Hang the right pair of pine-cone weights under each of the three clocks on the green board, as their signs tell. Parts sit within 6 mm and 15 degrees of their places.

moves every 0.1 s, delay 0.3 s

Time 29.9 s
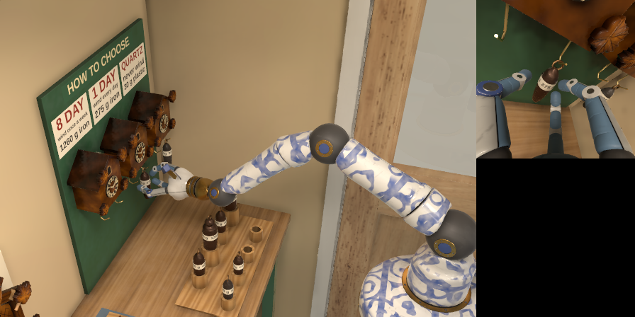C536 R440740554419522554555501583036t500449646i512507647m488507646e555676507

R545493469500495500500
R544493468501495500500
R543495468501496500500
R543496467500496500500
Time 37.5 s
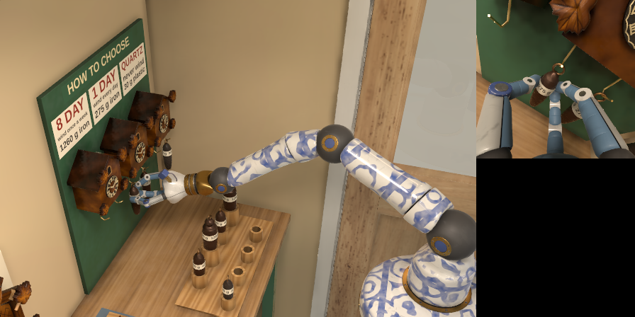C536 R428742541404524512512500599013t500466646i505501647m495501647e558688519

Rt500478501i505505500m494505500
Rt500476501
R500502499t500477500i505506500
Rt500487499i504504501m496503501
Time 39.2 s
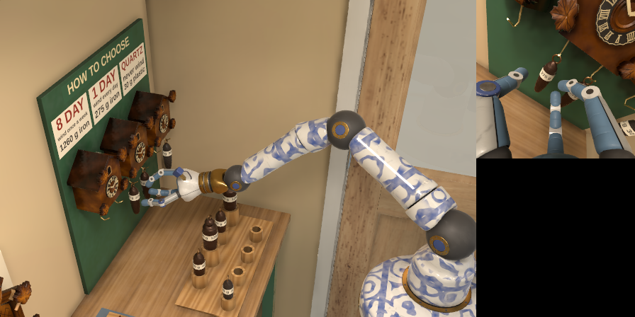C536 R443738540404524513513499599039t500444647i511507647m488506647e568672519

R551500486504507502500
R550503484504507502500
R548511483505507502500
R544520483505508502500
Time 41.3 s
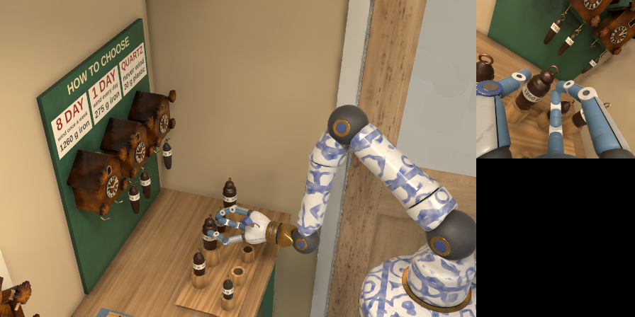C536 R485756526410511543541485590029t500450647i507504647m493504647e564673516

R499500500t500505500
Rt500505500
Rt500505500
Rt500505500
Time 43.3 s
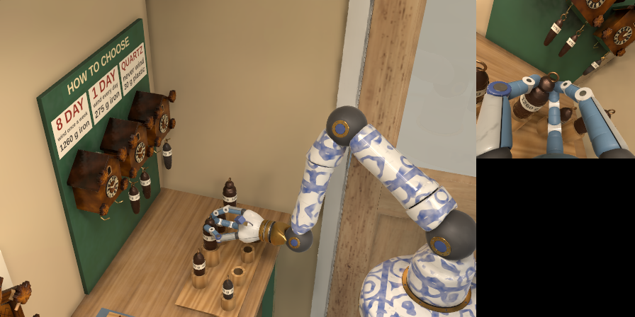C536 R482755527410512543541485590014t500465646i504500646m495499647e564672515

R498458498499499502500
R495463497
R487472494499497501500
R480480491499494501500
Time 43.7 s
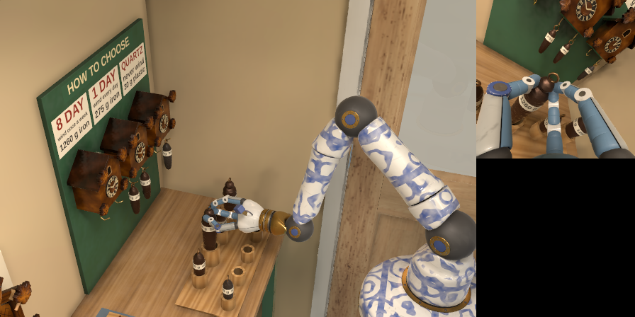C536 R482742527410511543541484590014t500465646i504500646m494499647e570660510

R470485487499491501500
R462488484499489501500
R456495481499489501500
R454501479499490501500
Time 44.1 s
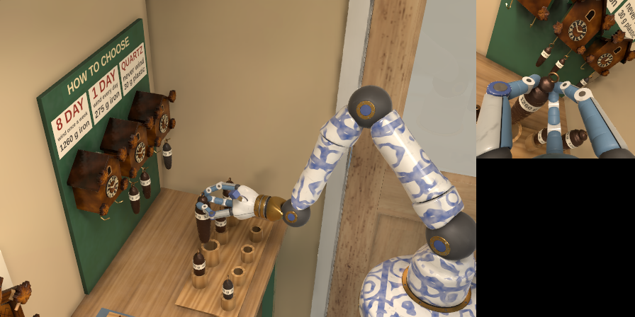C536 R475732524408511537535485592014t500465646i504500646m494499647e573655507

R453504478499492500500
R452504477499493500500
R453504477499494501500
R454505478499495501500
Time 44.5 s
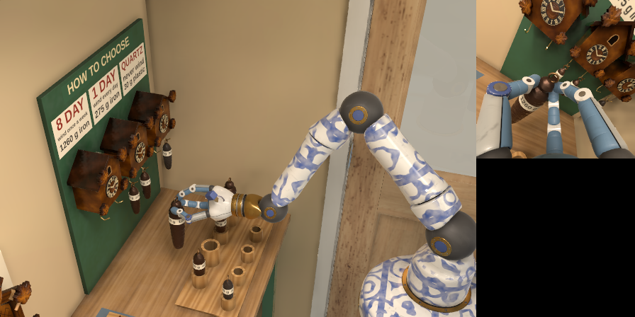C536 R456732515403511523521486597014t500465646i504500646m494499647e565662507

R459504480499496501500
R466502483499497501500
R475501488
R484500492499498501500
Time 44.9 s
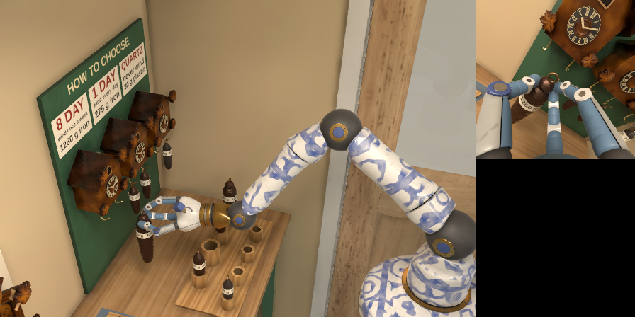C536 R435735506402512515514486598014t500465646i504500646m494499647e554673503

R493498496
R499497498
hold
hold
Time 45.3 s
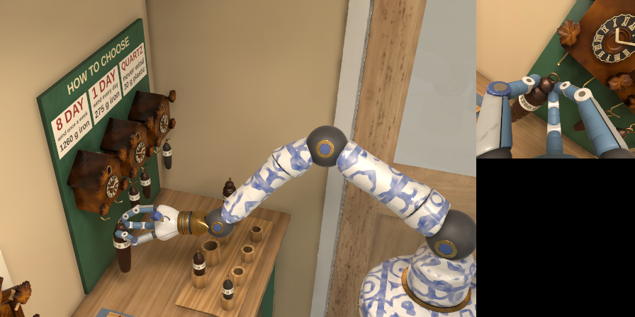C536 R425736502401511512511486598014t500465646i504500646m494499647e550679501

hold
hold
R502496500
R502495500
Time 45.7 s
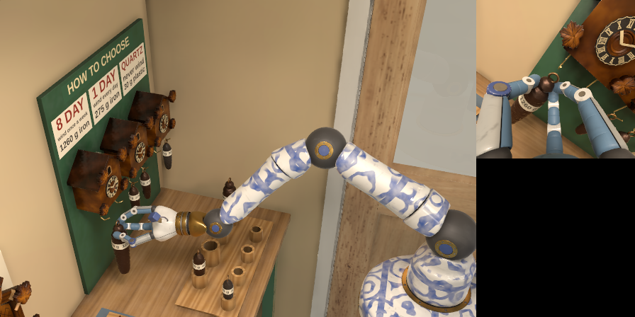C536 R425736501401511512511486598014t500465646i504500646m494499647e550679501

hold
hold
hold
R497492501501500500500
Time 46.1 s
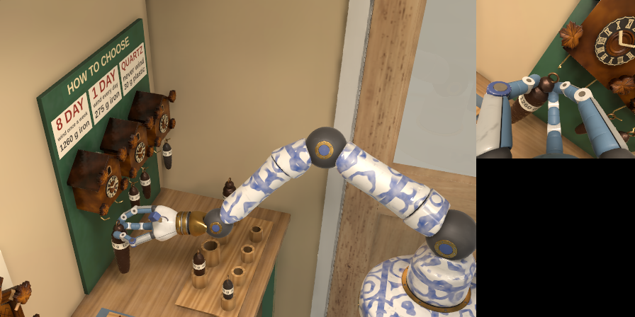C536 R425736501401511512511486598014t500465646i504500646m494499647e550679501

R492488502503501500500
R490489503
R490494503501500500500
R490499503
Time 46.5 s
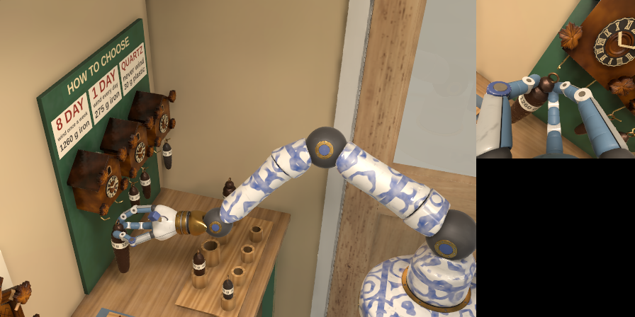C536 R424735502401511513511484598014t500465646i504500646m494499647e549678500

R492502503
R494504502
R495503502
R498504501
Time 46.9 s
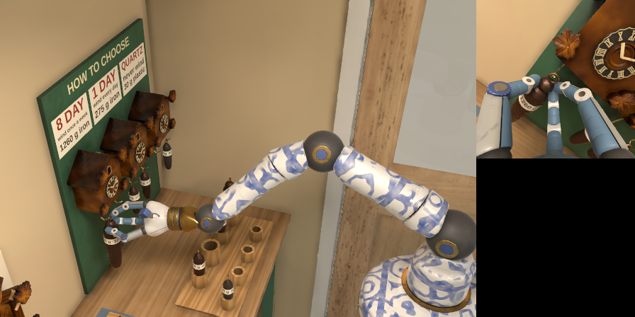C536 R419734503402512513511482598014t500465646i503500646m494499647e547682499

R500504500
hold
hold
R501501500500500500500m531486474
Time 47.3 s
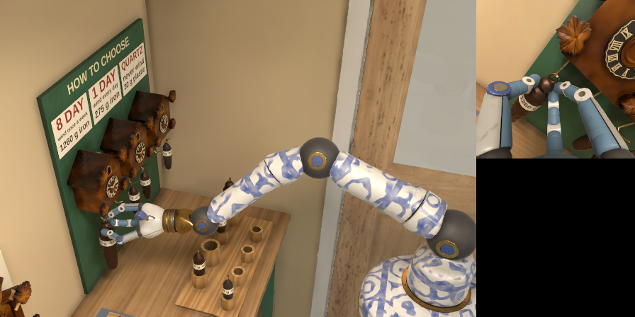C536 R416736504402511513511482598014t500465646i504500646m494499647e546685499

hold
R502503500501500499500t500501499i487494490m516495489
Rt500481500i505505500m496507500
Rt500480500i505505500
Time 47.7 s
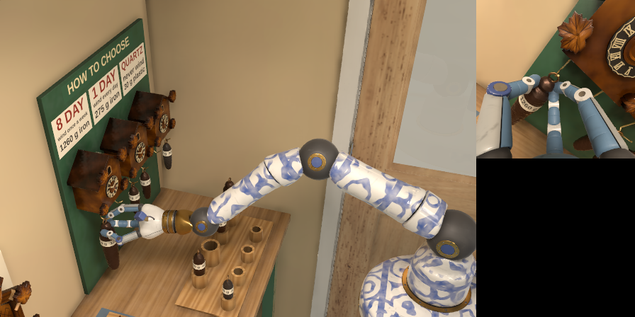C536 R416736504402511514511482598014t500465646i504500646m494499647e546686499

Rt500478500i506506500m495506500
Rt500492500m496504500
R500500500t500502500
Rt500507501i502501501
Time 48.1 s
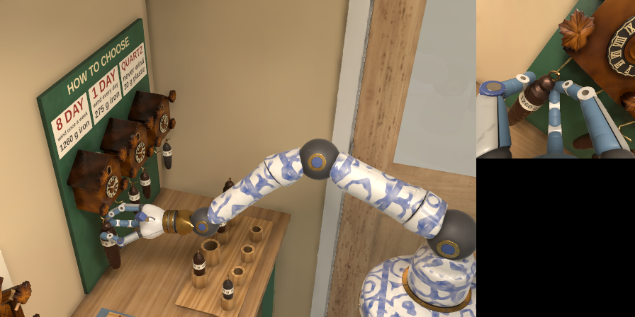C536 R417737504402511514511481598031t500448646i508504646m492504646e546685499

hold
hold
hold
Rt500501500
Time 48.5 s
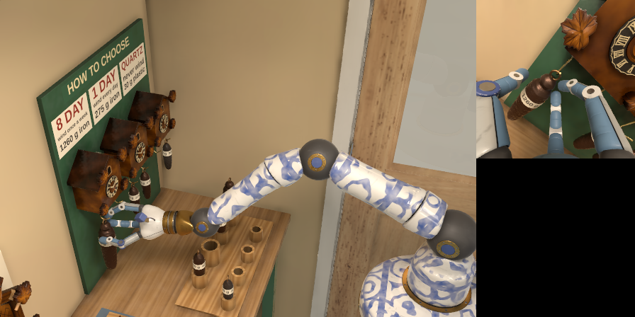C536 R417737504402512514511481598037t500447646i512507646m489507646e546686499

hold
hold
hold
hold
